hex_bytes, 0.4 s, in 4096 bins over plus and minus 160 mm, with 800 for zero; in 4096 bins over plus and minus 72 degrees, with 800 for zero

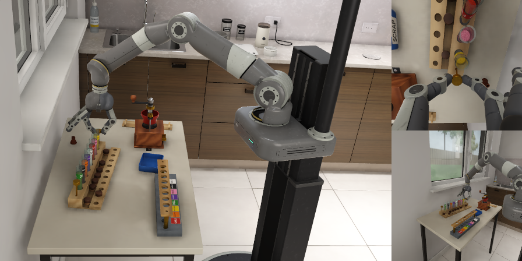R -325 952 1806, -3 100 0, -100 -3 -8, 19, tips 0 -21 176, 30 119 162, 0 20 178, -30 120 161. Base. Camera 1059, 4 45 89, 100 -9 0

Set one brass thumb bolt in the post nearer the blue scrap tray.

7FF8047BD800800800F9E80080F7FA80077F8548007F37FA80078B84B800800800
